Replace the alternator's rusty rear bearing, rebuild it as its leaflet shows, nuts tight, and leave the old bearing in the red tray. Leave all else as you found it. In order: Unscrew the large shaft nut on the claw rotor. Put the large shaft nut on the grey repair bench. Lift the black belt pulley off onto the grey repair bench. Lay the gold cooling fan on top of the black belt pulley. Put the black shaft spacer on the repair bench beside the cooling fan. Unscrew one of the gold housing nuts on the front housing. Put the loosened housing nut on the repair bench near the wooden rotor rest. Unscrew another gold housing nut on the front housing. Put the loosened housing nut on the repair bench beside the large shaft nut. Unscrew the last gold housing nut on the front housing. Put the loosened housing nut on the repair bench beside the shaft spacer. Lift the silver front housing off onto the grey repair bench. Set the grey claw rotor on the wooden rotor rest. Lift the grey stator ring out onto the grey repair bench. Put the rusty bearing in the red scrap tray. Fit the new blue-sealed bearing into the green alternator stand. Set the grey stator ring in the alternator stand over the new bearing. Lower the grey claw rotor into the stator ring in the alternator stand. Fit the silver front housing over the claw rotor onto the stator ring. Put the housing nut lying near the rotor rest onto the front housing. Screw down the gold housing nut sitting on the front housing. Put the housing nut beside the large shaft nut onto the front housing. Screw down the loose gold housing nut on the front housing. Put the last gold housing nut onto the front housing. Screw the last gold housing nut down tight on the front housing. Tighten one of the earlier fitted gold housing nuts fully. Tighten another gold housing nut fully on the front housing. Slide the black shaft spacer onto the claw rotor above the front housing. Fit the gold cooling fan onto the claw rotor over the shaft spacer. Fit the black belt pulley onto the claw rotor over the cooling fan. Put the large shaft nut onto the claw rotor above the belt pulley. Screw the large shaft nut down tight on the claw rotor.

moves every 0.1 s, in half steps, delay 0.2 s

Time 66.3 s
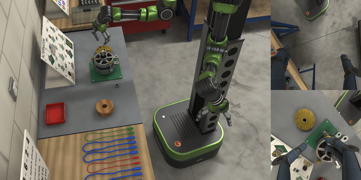C550 R439813619502600499585498448043t500470646i512530647m488531647e538761622 L584798450500600500596500471126t500575645i512426647m488426647e595761534

R510484417t500501500i500499500m500498500
R508502438
R507524461
R504548482
R503564493
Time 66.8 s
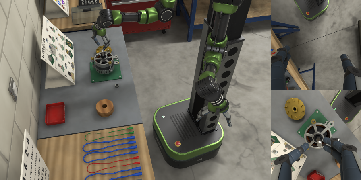C550 R440809601503600499585497448037t500473645i512527646m488527647e536760619 L584798450500600500596500471126t500575645i512426647m488426647e595761534

R502568499
R501562502
R501548502
R501534502t500505500i500495500m500495500
hold
